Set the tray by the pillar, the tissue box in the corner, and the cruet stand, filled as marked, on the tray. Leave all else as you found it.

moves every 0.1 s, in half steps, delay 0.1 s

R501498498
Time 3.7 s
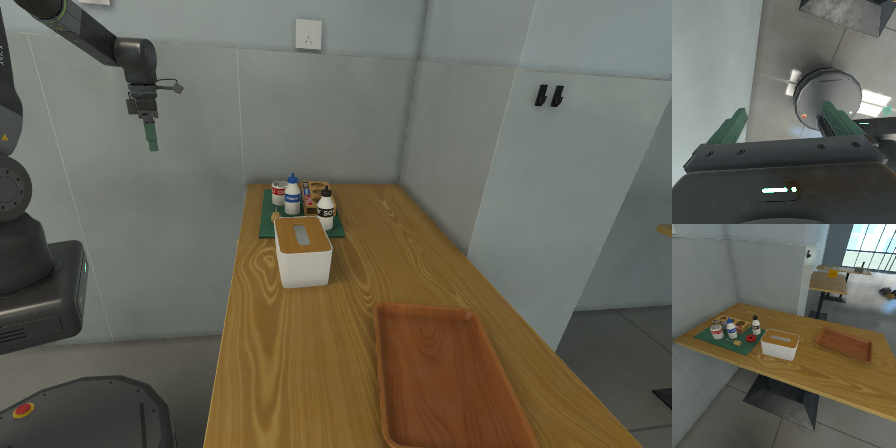C526 R374568502500600500548500412110e353458427

B502502497
B508508488
B517517476
B526525464
B534532454
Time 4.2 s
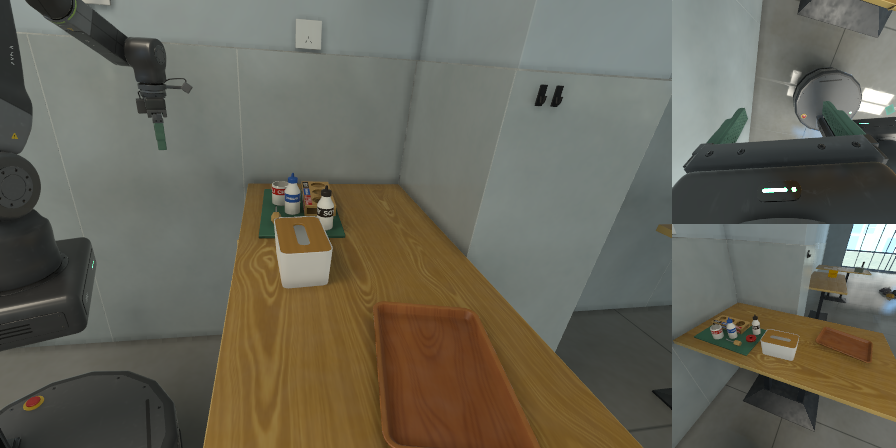C526 R382567506500600500544500410110e356458431

R502502501 B540537446
B544541440
B547543435
B549543433
B549543434
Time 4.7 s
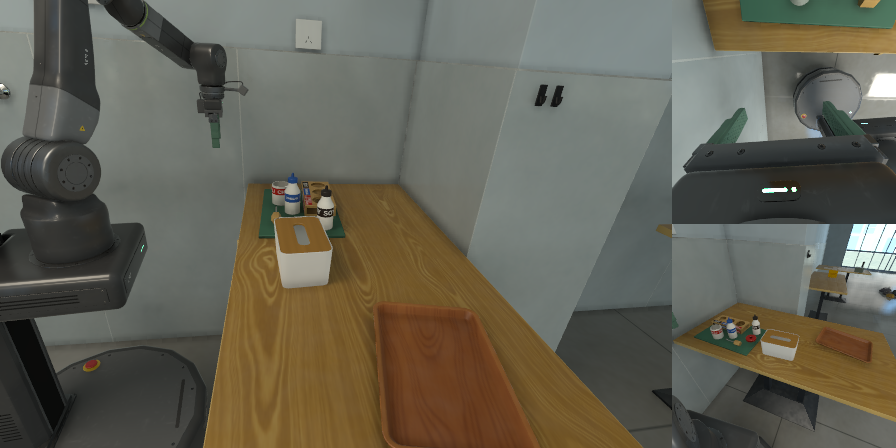C526 R419568522500600500523500403110e376458454

B546541438
B542538443
B536534450
B529528458
B521521469
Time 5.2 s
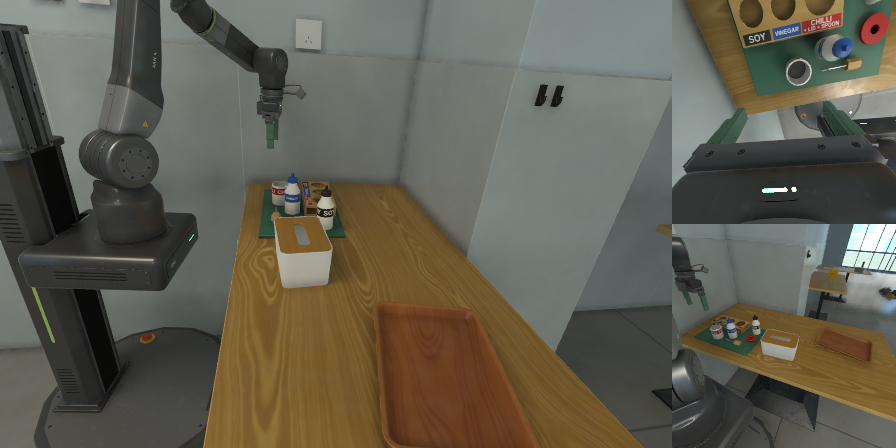C526 R458568530500600500502500400110e402458473

B513512481
hold
hold
hold
hold
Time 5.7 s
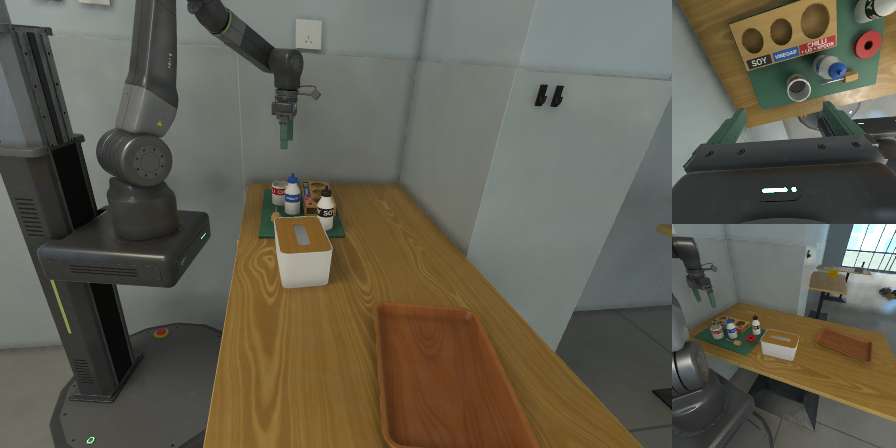C526 R466567530500600500497500400110e410458477

hold
hold
hold
R501482494500500500460
R503468484500498500460
R513480453499490497460
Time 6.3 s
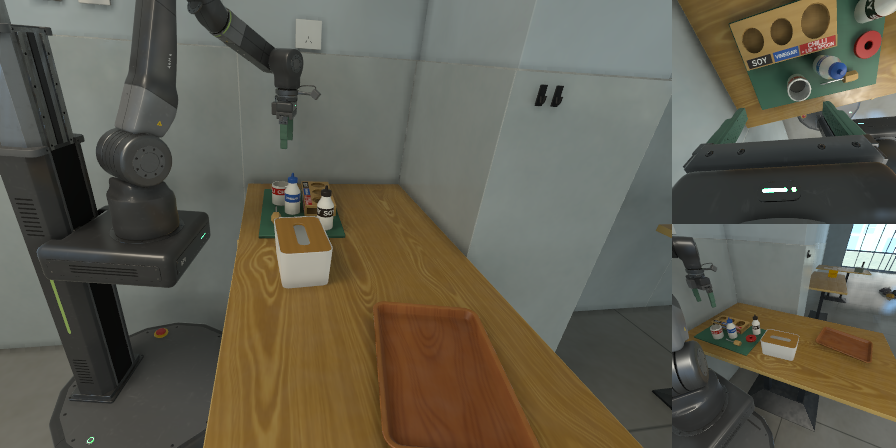C526 R467567530500600500497500400110e410458477

R524504423497482496460
R529518403495476496460
R531520397495474496460
R532520396495476496500
R532520396495476496500
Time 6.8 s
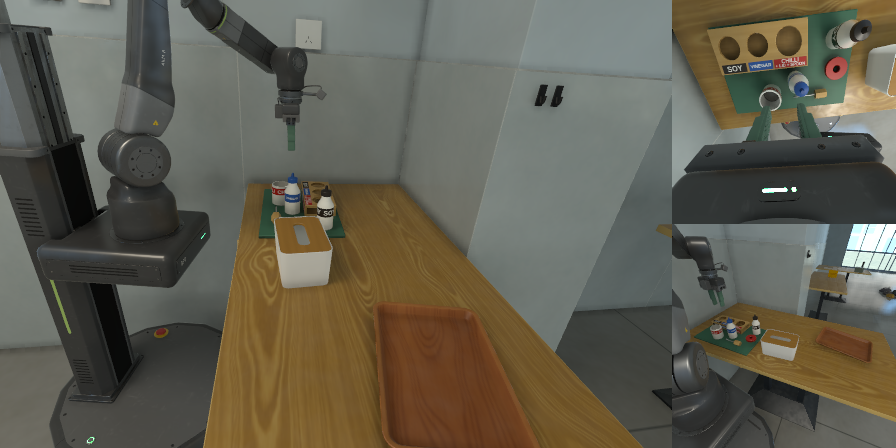C526 R473567510503600498514497401029e409456468

R530520395494476495500
R530522395494476495500
R532522396494476495500
R534520396495476496500
R534520396495474496500
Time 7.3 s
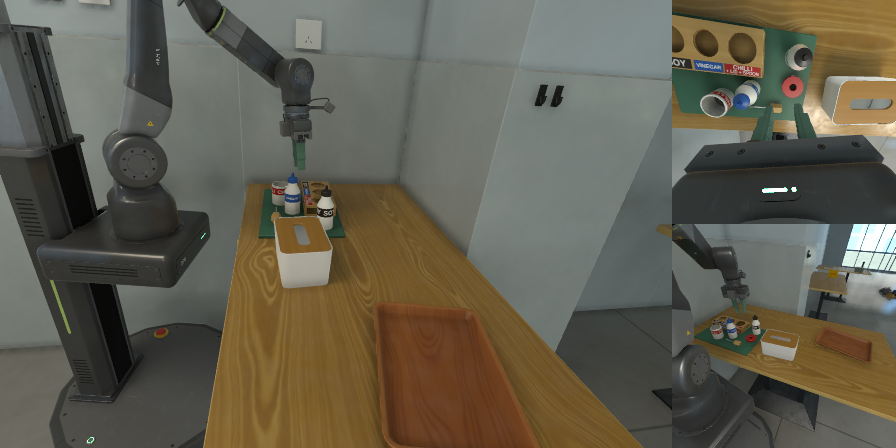C526 R482573482508600495535492407029e411455461

R532522396494474495500
R532522396494476495500
R532520396494476495500
R534520396495476493500
R534520396495476493500
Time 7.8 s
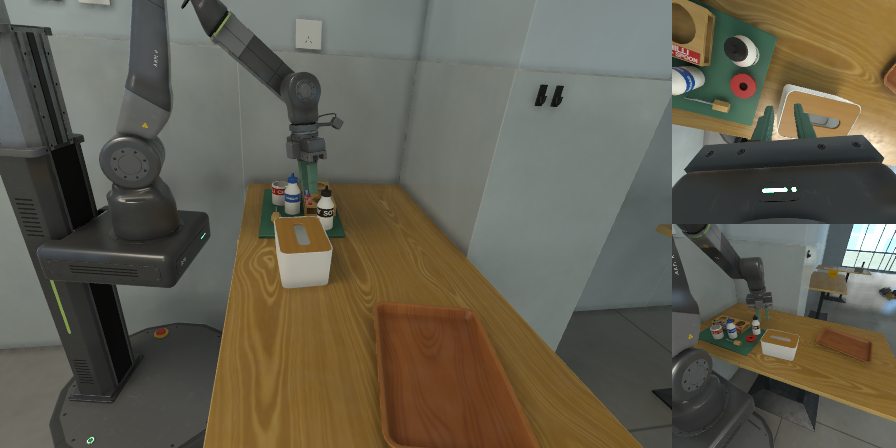C526 R490579454513599493556487418029e417456456

R534522396494476495500
R534522396494476495500
R534522396495476496500
R534520396495474496500
R533520398494474495500
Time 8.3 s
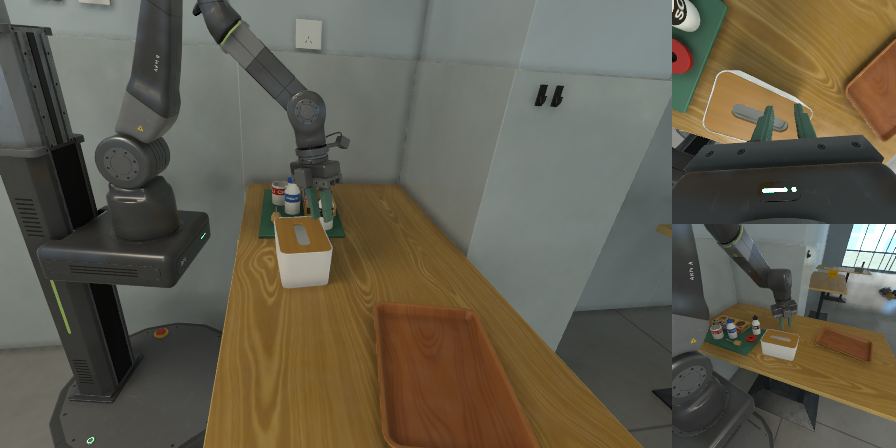C526 R500585426519598493572481433029e428459448

R533520398494476495500
R533520398494476495500
R533520398494476495500
R531520397494476495500
R530520399495476496500
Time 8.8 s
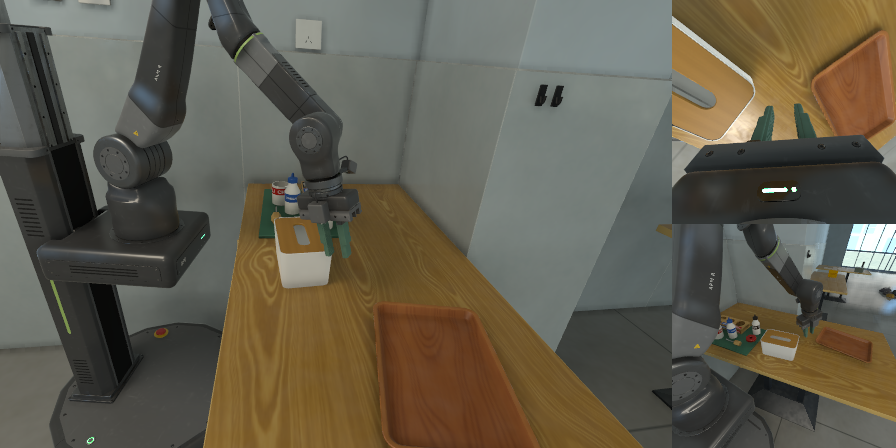C526 R509591399524597494585476453029e440466434

R530520399495476496500
R530520399494476495500
R530520399494476495500
R531520402495476496500
R531520402495476496500
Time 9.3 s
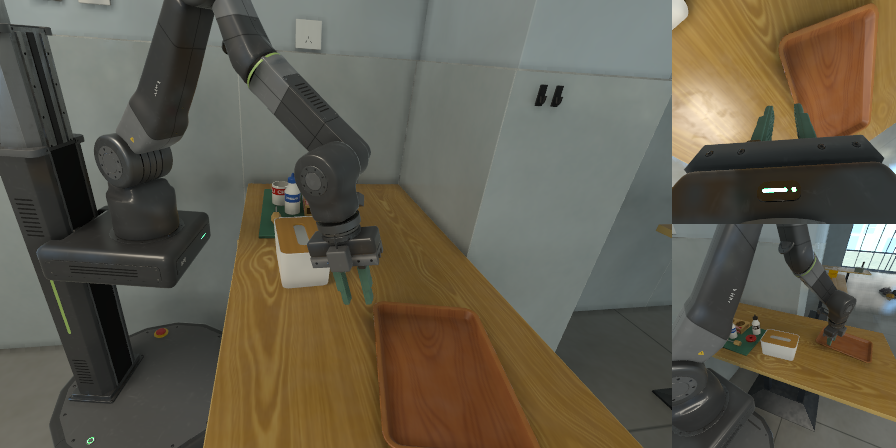C526 R518597371529595496592470474029e450476417

R529518401494476495500
R528520409494476495500
R524522423495480496500
R513528453497488496500
R504532482
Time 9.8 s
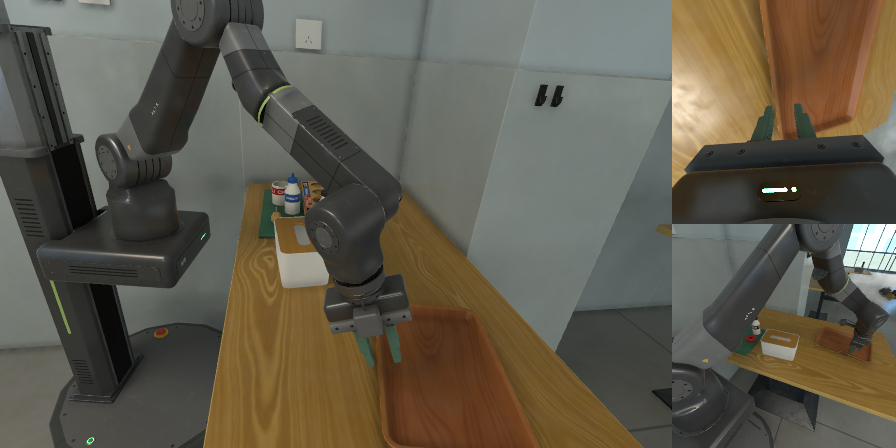C526 R526603346533594499594467496029e457490401

R500520500
hold
R498498504500500500500
hold
R497500501
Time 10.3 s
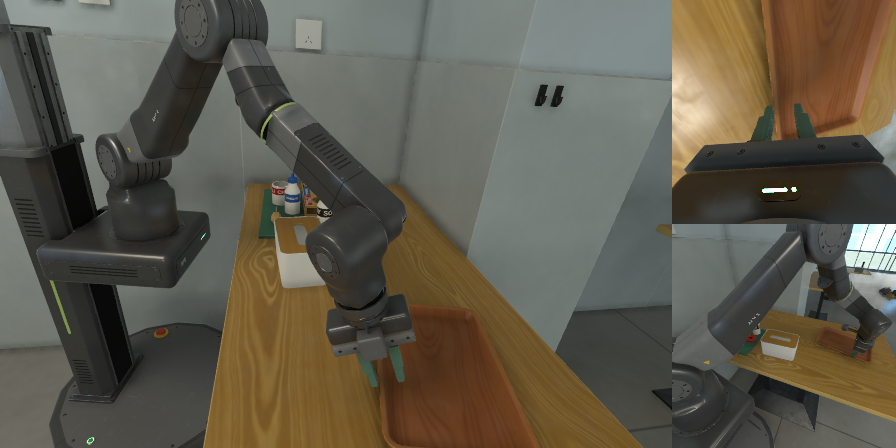C526 R526608343534594499594466498029e458493398

R496508500500504500500
R491520500500506500500
R493530501500504500500
R496530500
R499518502
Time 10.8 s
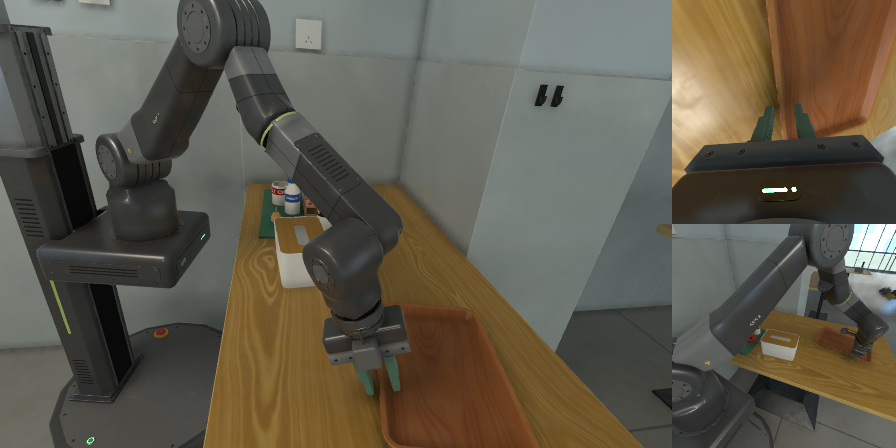C526 R525613343534594499594466495029e460495397

R499504502
hold
R497498501500500500471
hold
hold
hold
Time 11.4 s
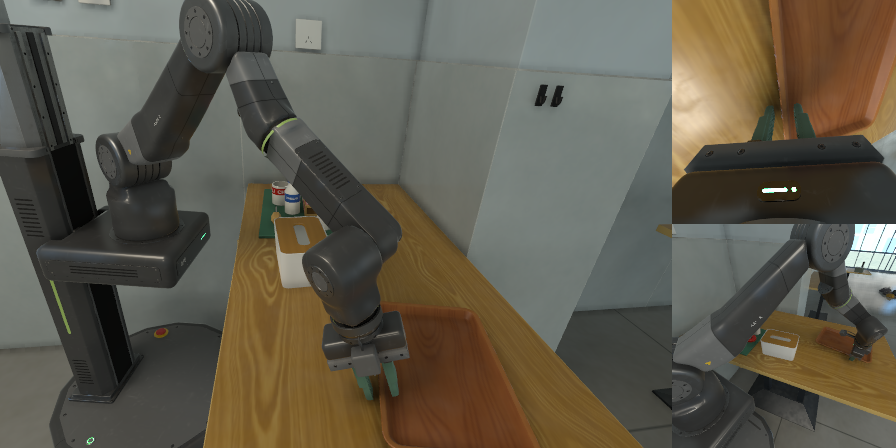C526 R525614343534594499594466495017e460496396

hold
hold
R499498502
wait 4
R496496503
hold
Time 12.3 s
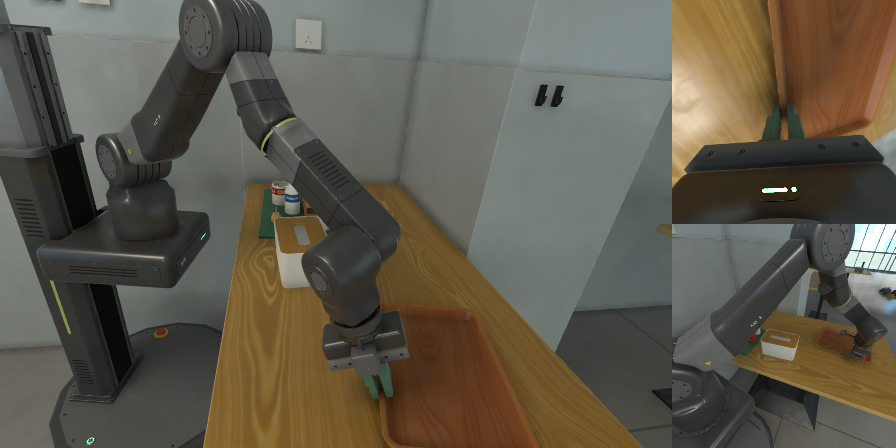C526 R526614343535594499594465495009e460496396

hold
R496498503499500502500
hold
R500498504
R513498515499496502500
R527498531499494502500
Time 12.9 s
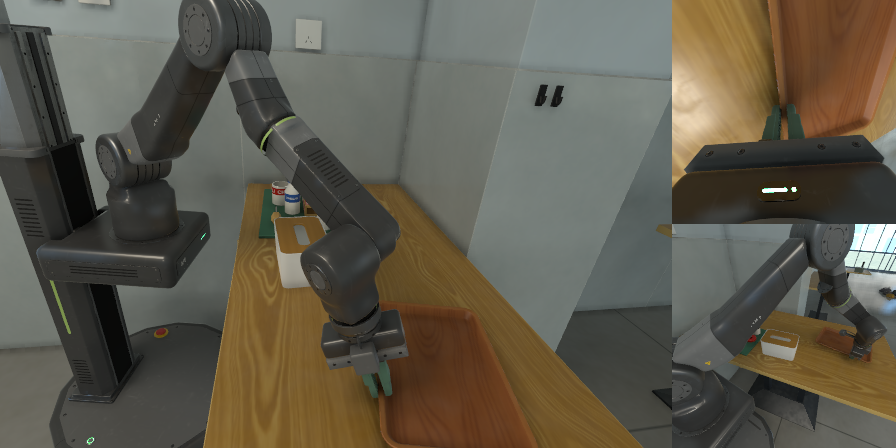C526 R525614343535594498594465495009e460496397

R545498550499490502500
R555498566500486500500
R558498583500482500500
R557496594500480500500
R550496599500480500500
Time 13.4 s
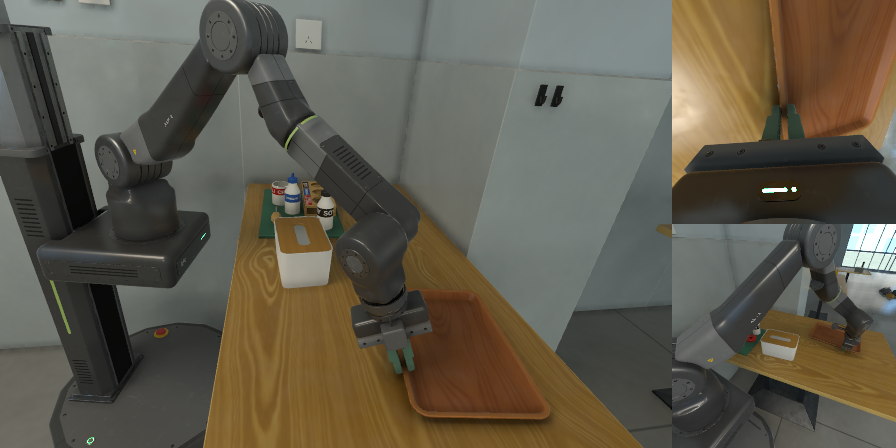C526 R538614357535594502594465504009e466497404

R541496604500484500500
R531498608
R521498610501496503500
R507498610
R499498613
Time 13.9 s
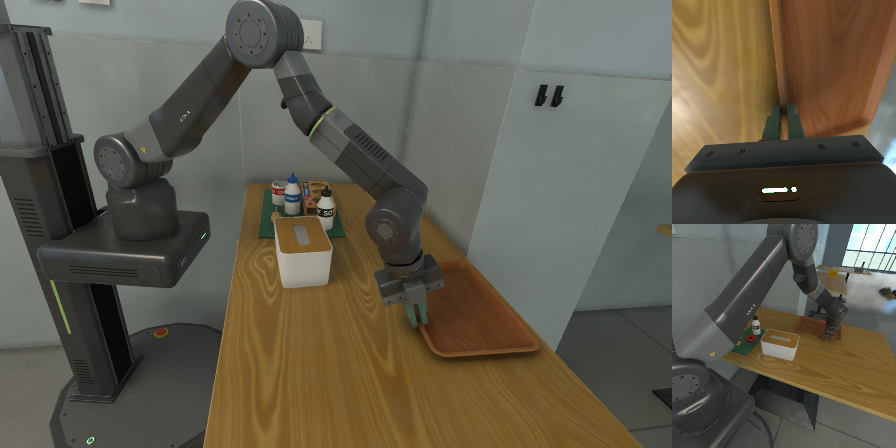C526 R548614385534594505593466514009e471495419

R490498613
R487498611
R485498610
R484500612
R482500611500498500500
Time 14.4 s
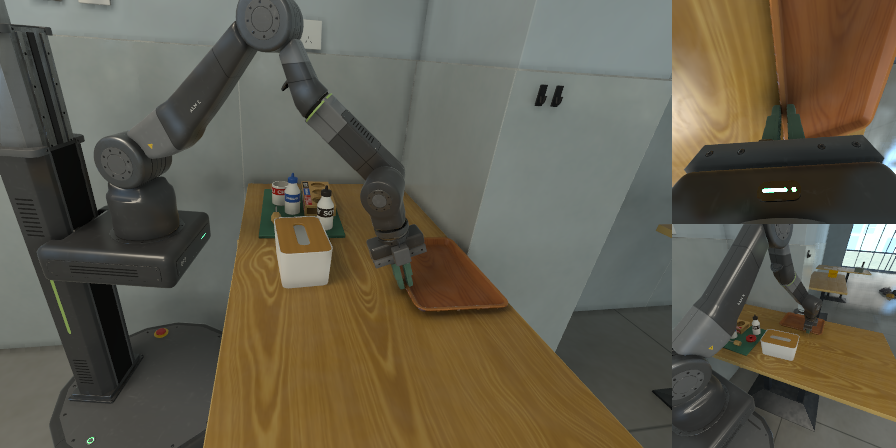C526 R546613415534594505593466514009e470488437

R482500611
R484500612
R485500610
R483500609
R483500609
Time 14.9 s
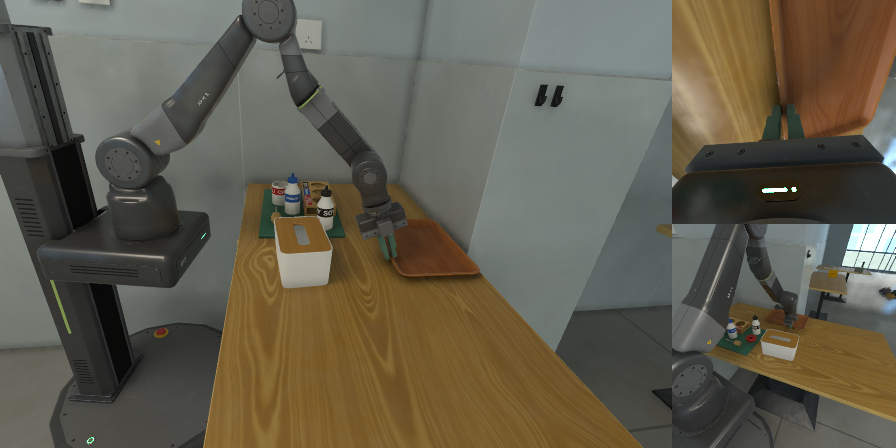C526 R543613445534594505593465514009e467485454

R484500608
R486500600
R488500581
R490500562
R492502545
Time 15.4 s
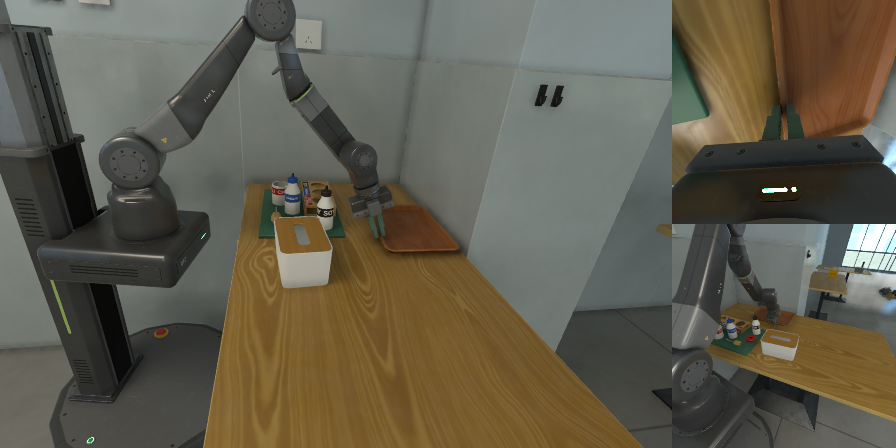C526 R539613472534594505593466514009e464484470

R495502533
R496502518
hold
hold
hold
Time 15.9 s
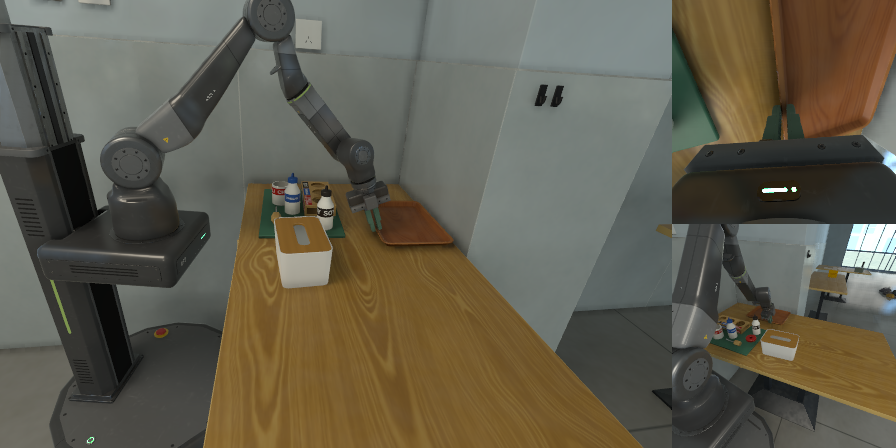C526 R538613479534594505593465514008e462484474

R498498499500500500500
hold
hold
hold
R499498497500500500520
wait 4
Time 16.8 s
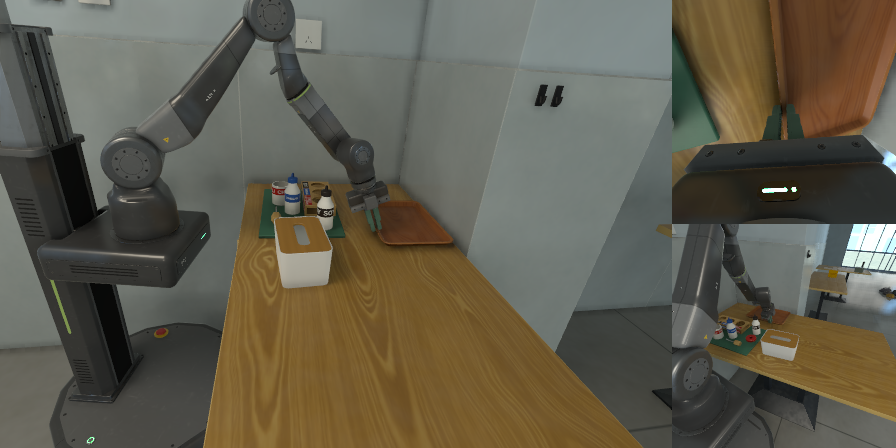C526 R538613480534594505593465514014e462484474

hold
hold
R498486499
R498470499500498500528
R491450491502498501500
R480434482505498504500
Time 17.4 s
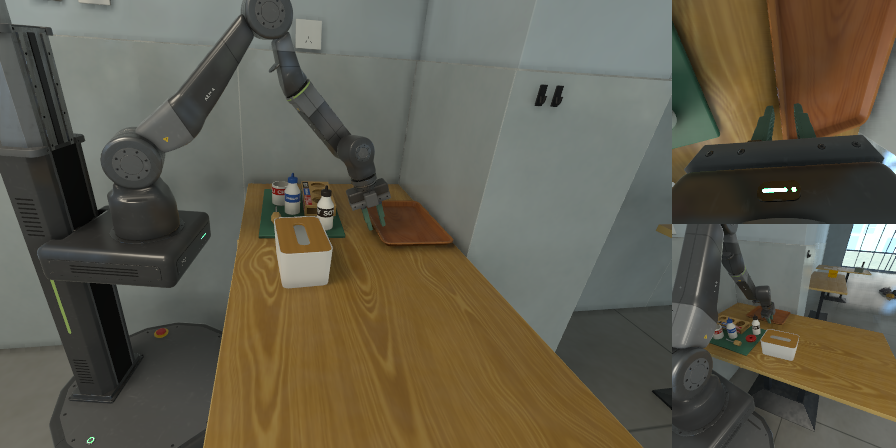C526 R538610479534594505593465515028e461482473

R457436464509496509500
R435454447515494511500
R422466436518494513500
R418468434517494515500
R418470434517492515500
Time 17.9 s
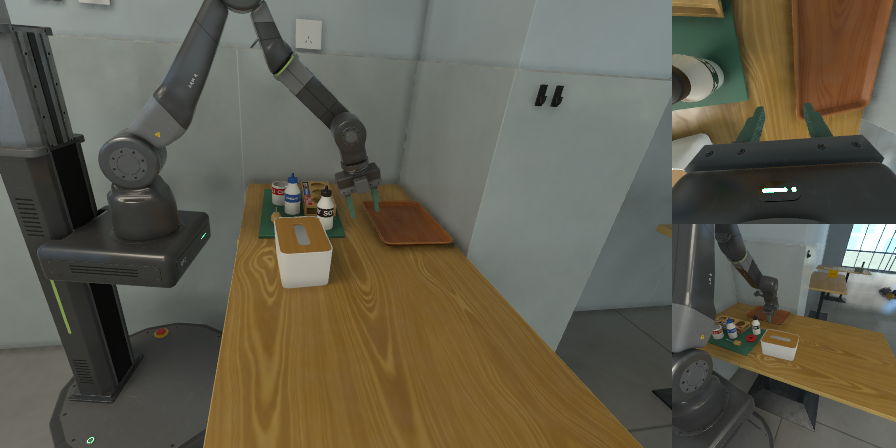C526 R525597469526595516595471515056e449470462

R418470434517492515500
R419470433517492515500
R419470433517494515500
R417470432517494515500
R416470434517492515500
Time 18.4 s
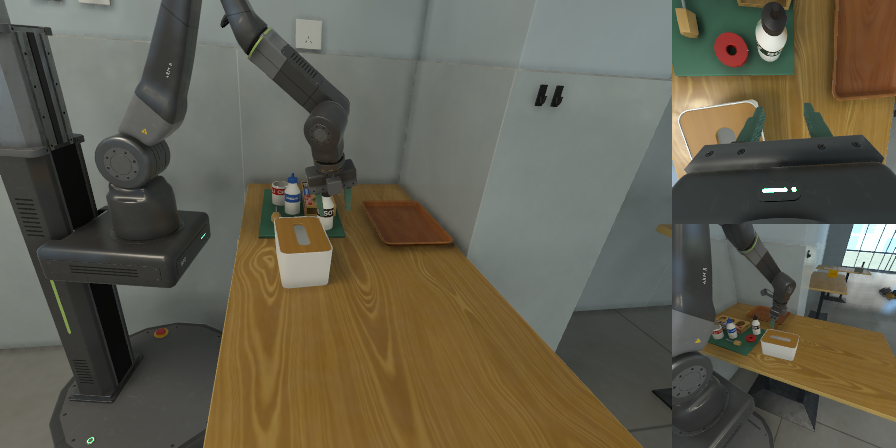C526 R504588451513594533597481518056e437463447

R416470434517492515500
R419470433517492515500
R430490442515494514500
R446518456512496512500
R466536473
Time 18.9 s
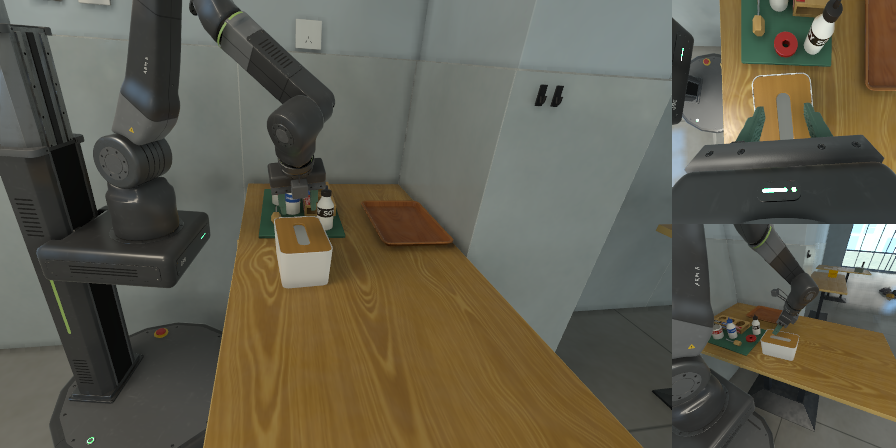C526 R483582434499588548597489522056e429460437

R485540489501498503500
R496526498
R499510502
hold
hold
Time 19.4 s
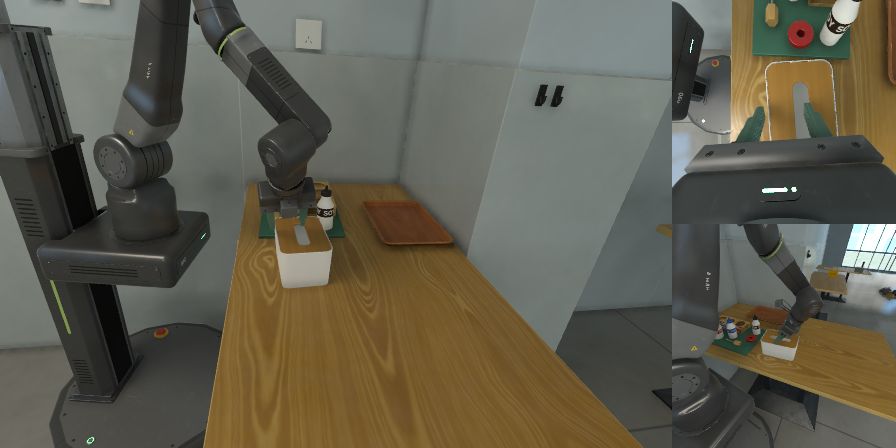C526 R479589430496586550597492523056e435463432

R500516496
R501532489
R502538492
R499534497
R497522501
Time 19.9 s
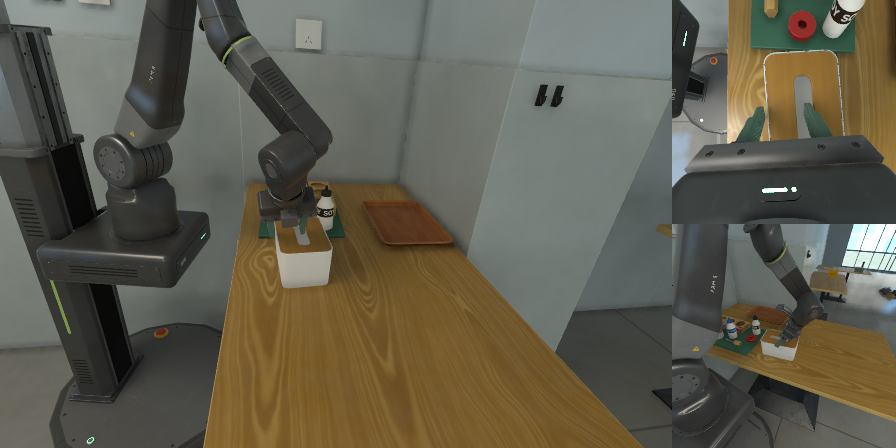C526 R479594429496586550597492523056e440466430

hold
hold
hold
R500518500
R500534500
R498540499
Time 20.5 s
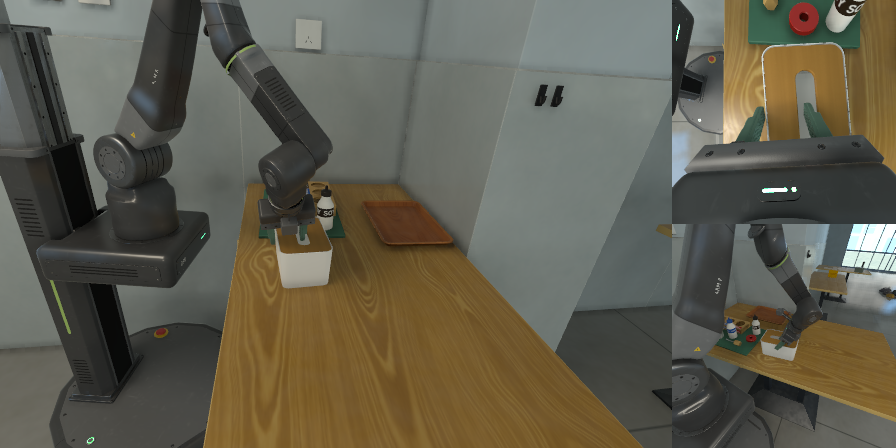C526 R479599429496586550597492523056e443468429

R498536499500500500460
R497522501500500500460
R498506504500500500460
hold
hold
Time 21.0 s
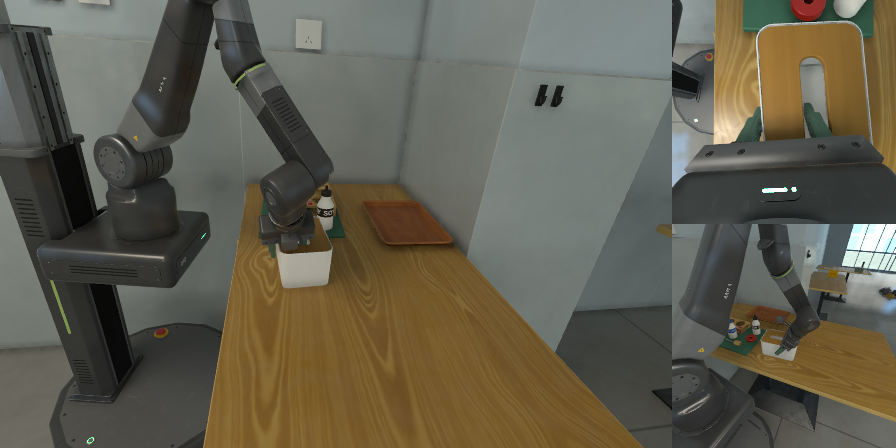C526 R479606429495586550597492523056e449472426

R499498502500500500460
R499498502500500500460
R499498502501500498460
R498494499
R498480499
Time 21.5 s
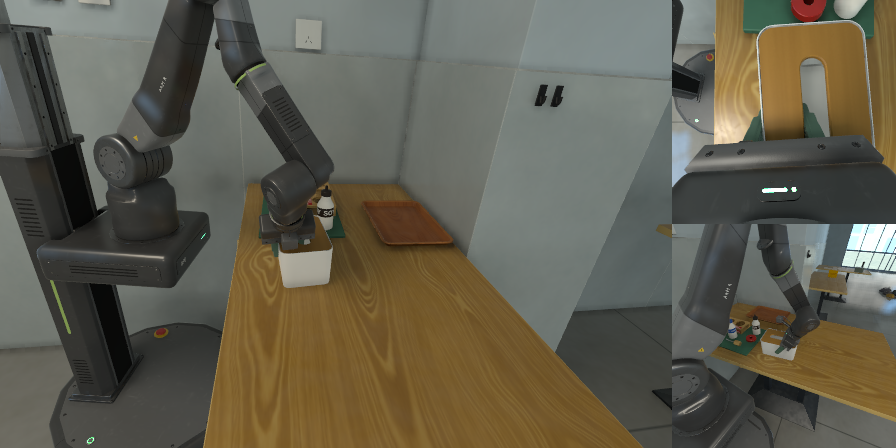C526 R479606429495586550597492523043e449472426

R497460501
R499432502
R499412502
R497398501
R499392502500500500500
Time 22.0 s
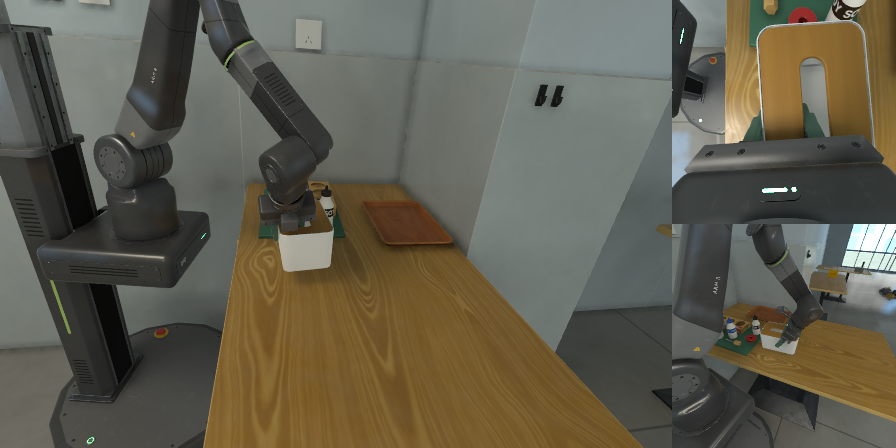C526 R479593429495586550597492523043e438465430

R506390512
R516398527
R530424554
R543450578500502500500
R552476591
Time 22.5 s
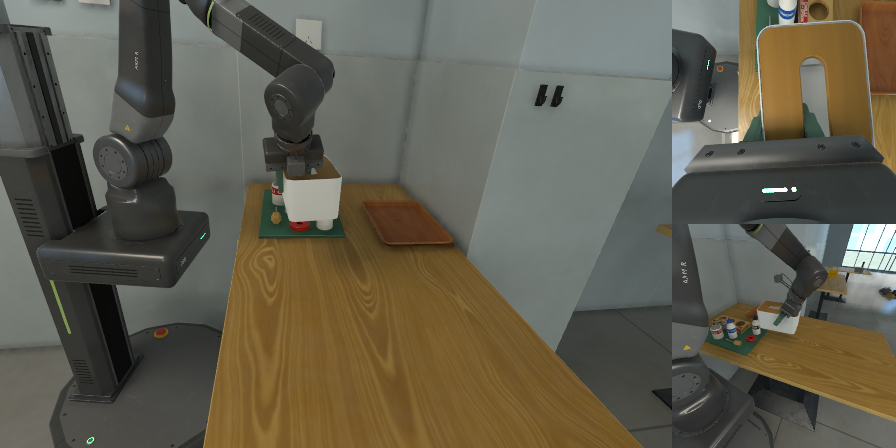C526 R483567435495587550597492523043e421457439

R554492597503504499500
R556500596
R556500596
R558500596501502498500
R555498597501504498500
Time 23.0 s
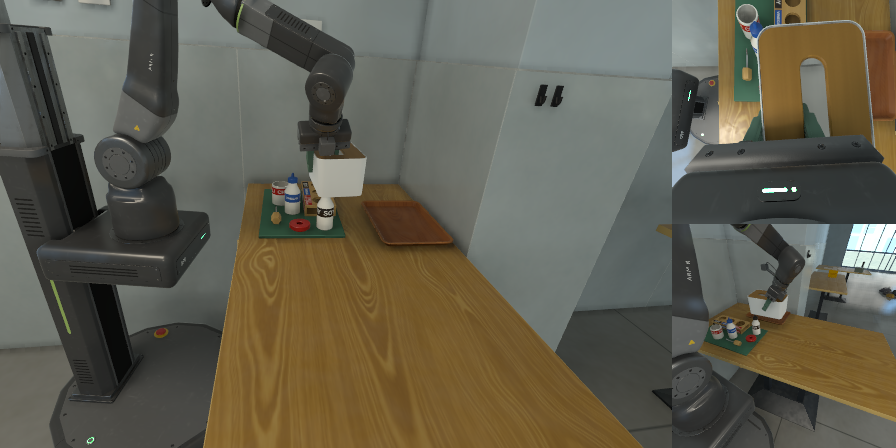C526 R497564460496586550598493521043e425458447

R554498597
R555500595501502498500
R556500596501504498500
R556500596
R556500596
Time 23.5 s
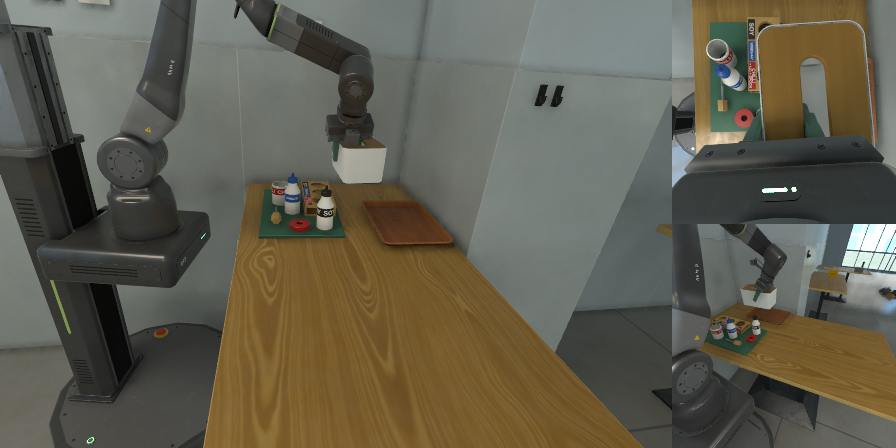C526 R512564487497587550598493518043e435462456

R556502596501502498500
R555510595501504498500
R553518594
R549528592
R547536591
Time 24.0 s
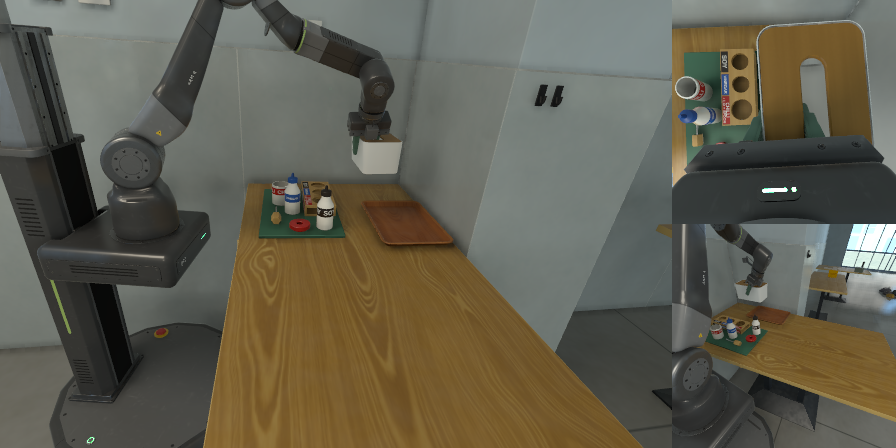C526 R527566513498587550598492516043e447471469

R545548588
R542556584
R538560582
R536560582
R537562580
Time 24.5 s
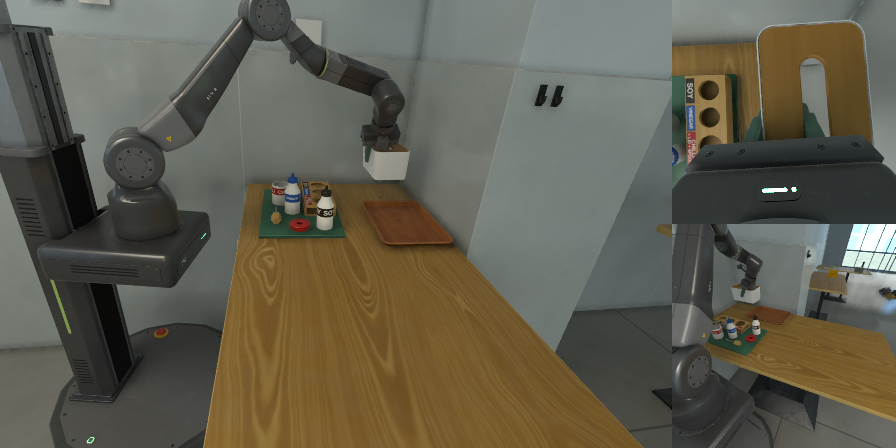C526 R539579538498587550598493516043e460486483

R538562578
R534558574
R530550563
R522536546
R517524530
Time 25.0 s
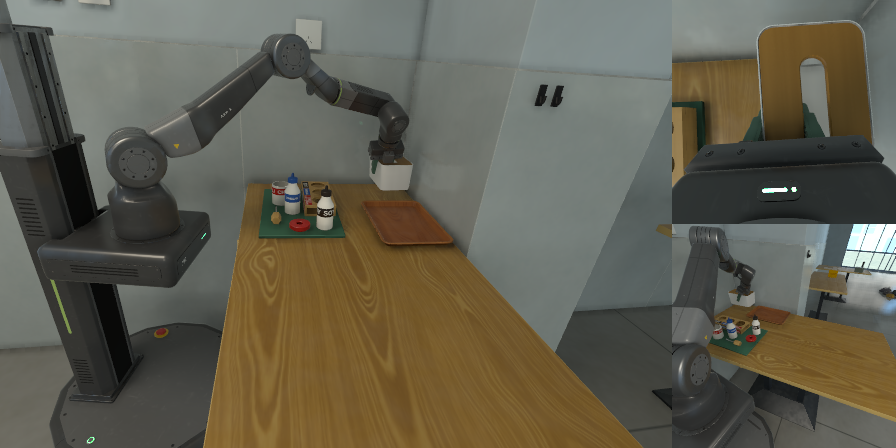C526 R548595559498587550598492516043e469505497

R508510515
hold
hold
hold
hold
hold
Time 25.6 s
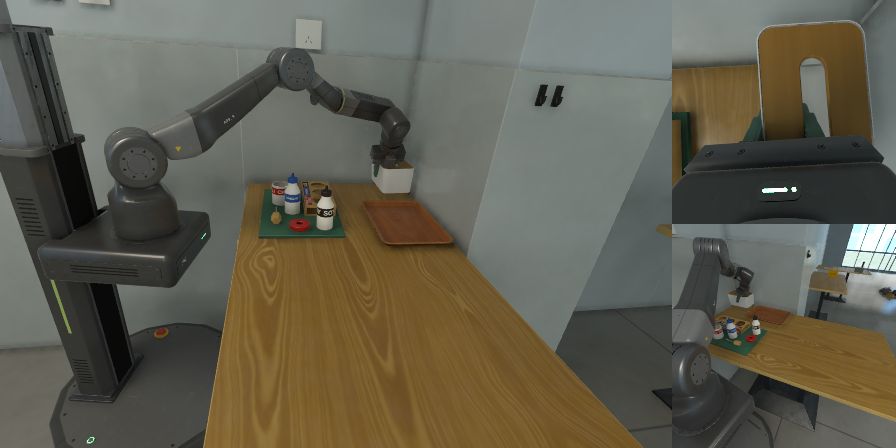C526 R550598563499586550598492516043e471511500

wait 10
R505508504
R510520511
R511526514
R510524511
R506518505
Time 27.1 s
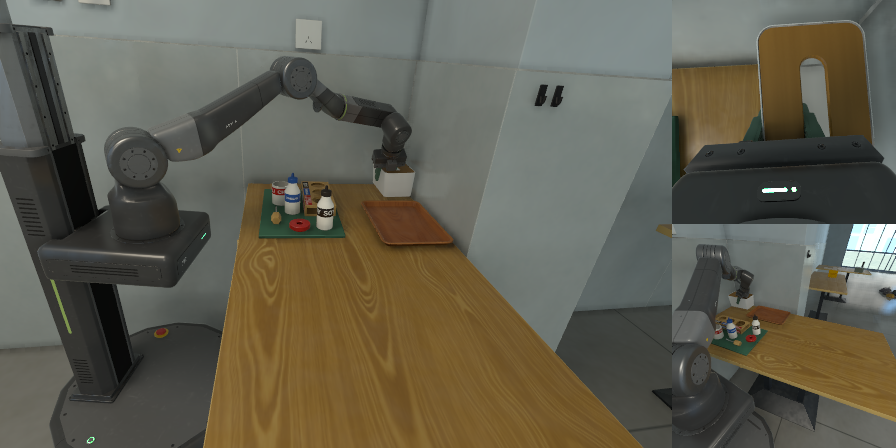C526 R553603566499586550598492516043e473516501

R502516501
R500506500
hold
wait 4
R498498495
hold
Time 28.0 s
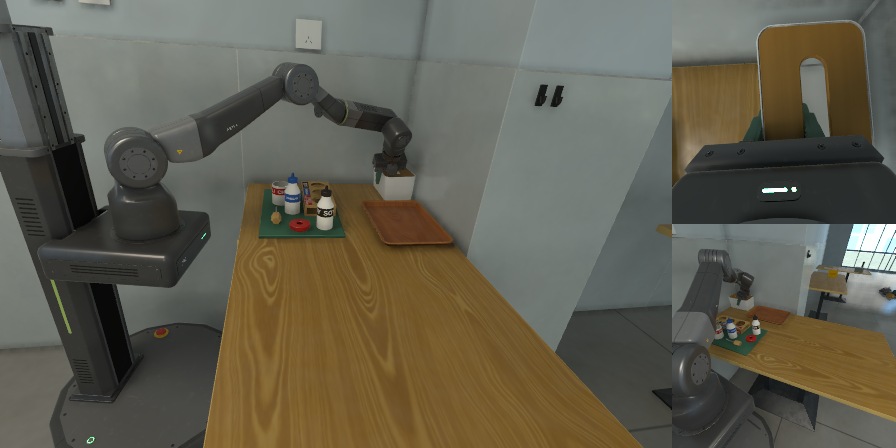C526 R554606566499586550598492516043e474520502

hold
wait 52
R499498497500500500513
hold
hold
hold
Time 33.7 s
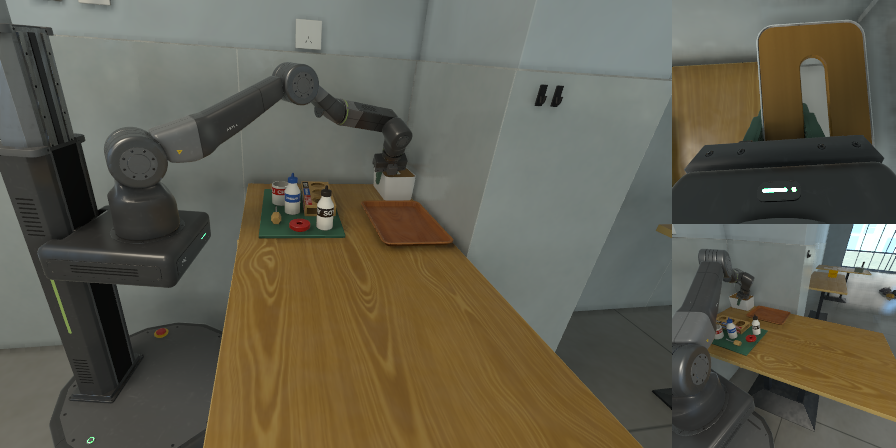C526 R554606566499586550598492516043e475520502

hold
hold
R498490499
R498474499
R495454497
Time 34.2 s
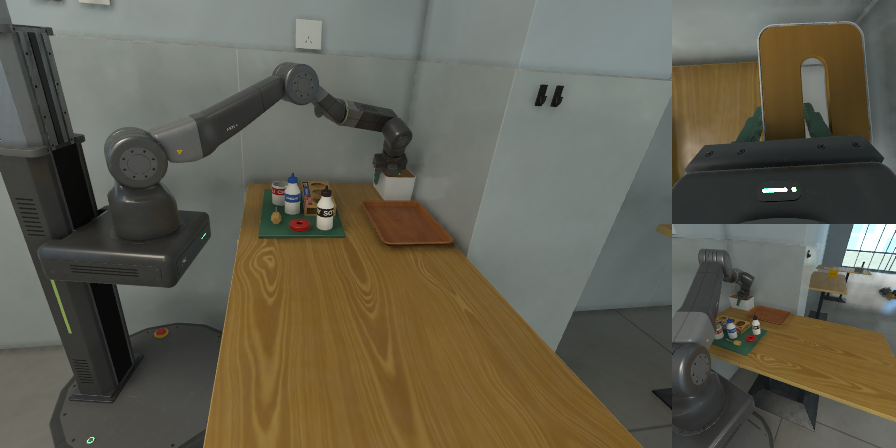C526 R554606566499586550598492516056e474519502

R489432495
R476426484498500499540
R448450464487502500540
R421482447478502500540
R410506442476502500540
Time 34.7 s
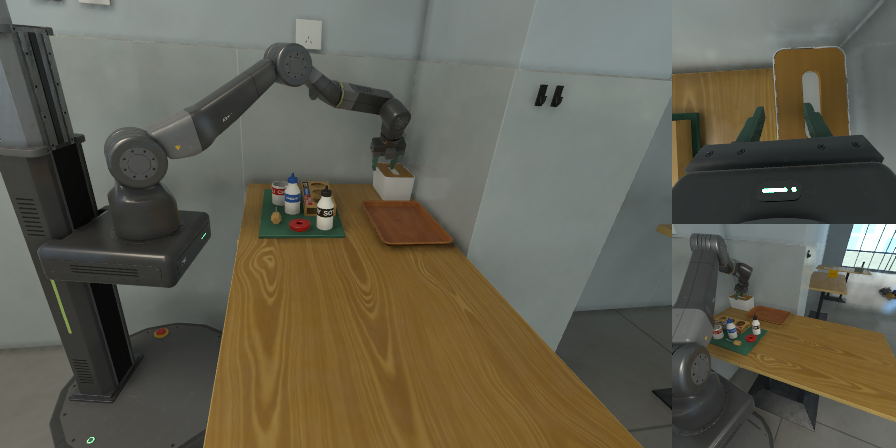C526 R548592562499588547599493516062e468506499

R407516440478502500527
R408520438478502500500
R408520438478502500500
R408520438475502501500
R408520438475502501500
